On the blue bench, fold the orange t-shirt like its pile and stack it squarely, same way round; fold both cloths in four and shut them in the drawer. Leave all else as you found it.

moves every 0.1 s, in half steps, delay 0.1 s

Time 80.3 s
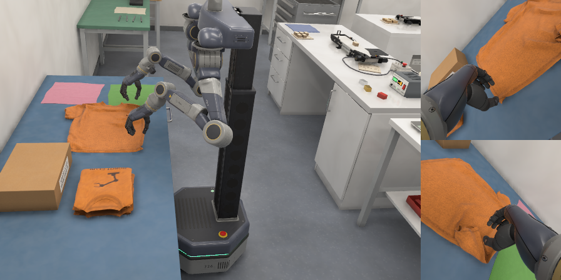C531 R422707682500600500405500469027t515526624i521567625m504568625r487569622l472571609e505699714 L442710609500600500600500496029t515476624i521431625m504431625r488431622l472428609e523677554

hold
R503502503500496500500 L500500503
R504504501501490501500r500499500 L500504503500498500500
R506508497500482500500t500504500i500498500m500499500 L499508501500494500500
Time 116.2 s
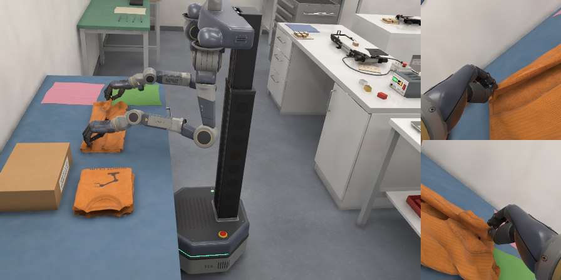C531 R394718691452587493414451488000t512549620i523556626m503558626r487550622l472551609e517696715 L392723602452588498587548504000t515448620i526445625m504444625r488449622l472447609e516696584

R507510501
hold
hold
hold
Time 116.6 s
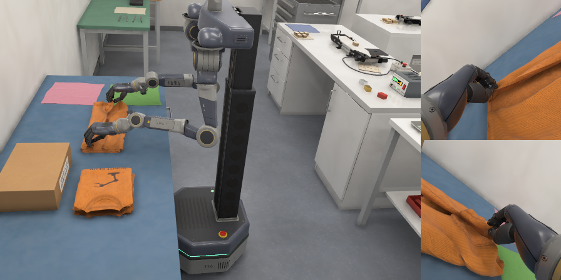C531 R395720691451587493414450488000t512549620i523556626m503558626r487550622l472551609e518696715 L392724602450587498587550504000t515448620i526445625m504444625r488449622l472447609e517696585

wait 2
R496492501 L497494500
R489482500500500497500 L493490499500500497500
R480472498501500496500 L484488496500500494500
R472466498501500496500 L477484495500500494500
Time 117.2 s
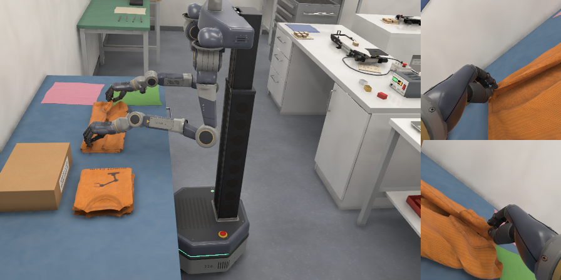C531 R393718691452587493413451488000t512549620i523556626m503558626r487550622l472551609e514697715 L391723602452588498587548504000t515448620i526445625m504444625r488449622l472447609e513696583

R465464496501500493500 L473484493500500494500
R459466496500500492500 L470484493498500493500
R452472495500500492500 L466490495500500492500
R448480494503500491500 L465496496500500492500
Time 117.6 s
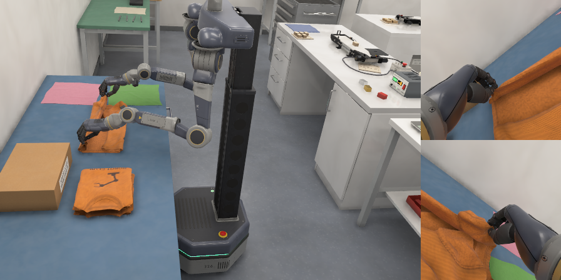C531 R385711690457590494411456488000t512549620i523556626m503558626r487550622l472551609e500700712 L384720601457590498590543504000t515448620i526445625m504444625r488449622l472447609e502693576

R448486494503500491500 L466498495500500494500
R455490495500500494500 L470500496500500494500
R487498499500502500500 L493504499500500500500
R524510504500502506500 L516506501500500506500
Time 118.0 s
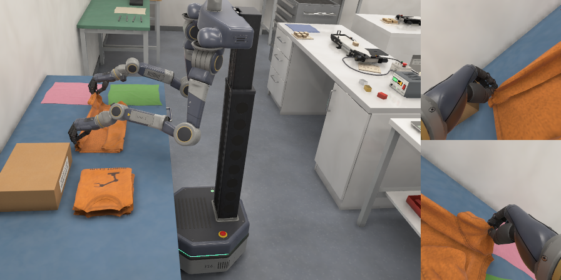C531 R374708689462592495409461487000t512549620i523556626m503558626r487550622l472551609e489700710 L377720600462592498592538504000t515448620i526445625m504444625r488449622l472447609e495689572

R550520506499500510500 L530506504499500510500
R558528509497500511500 L534506505499500510500
R550536509499500510500 L530512504500500508500
R538538506499500507500 L521514504500500508500
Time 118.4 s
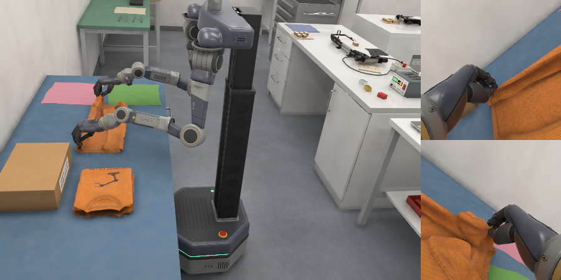C531 R384714690456589494411455488000t512549620i523556626m503558626r487550622l472551609e505699713 L383722600456590498590544504000t515448620i526445625m504444625r488449622l472447609e505694579

R530540504499500507500 L517514503499500507500
R527540504499500507500 L514512503499500507500
R521530504 L511508503
R513520501500500503500 L509506503500500503500
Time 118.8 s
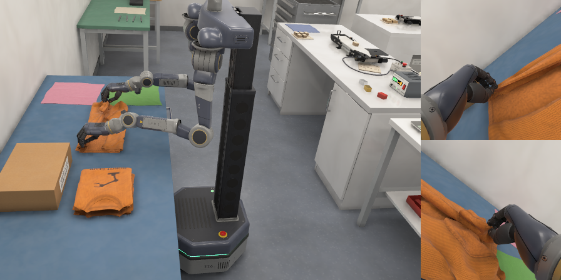C531 R390722691451587493414451489000t512549620i523556626m503558626r487550622l472551609e514697714 L386725601451587498587549504000t515448620i526445625m504444625r488449622l472447609e511697586

R506512500
Lr500501500
hold
R501498501
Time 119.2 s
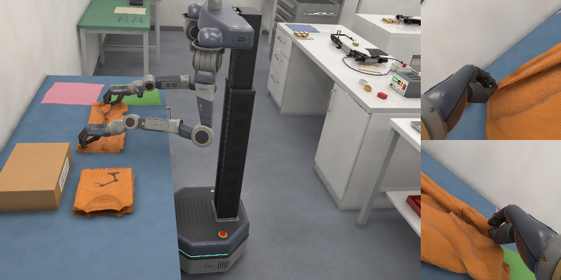C531 R391724691450587493414450488000t512549620i523556626m503558626r487550622l472551609e515697715 L386726601450587498587550504000t515448620i526445625m504444625r488450622l472447609e511697587

hold
hold
R504500501499500507500 L507502498500500506500
R509502503497500511500 L511504500499500510500
R511504503499498513500 L513504501499498510500
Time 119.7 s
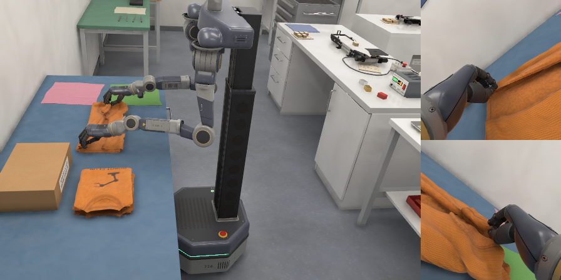C531 R391724691447584493417446489000t512549620i523556626m503558626r487550622l472551609e517697715 L387726601447585497585553504000t515448620i526445625m504443625r488450622l472447609e514698590

R511504503499498513500 L510502501500500511500
L506500500
R503502500
hold
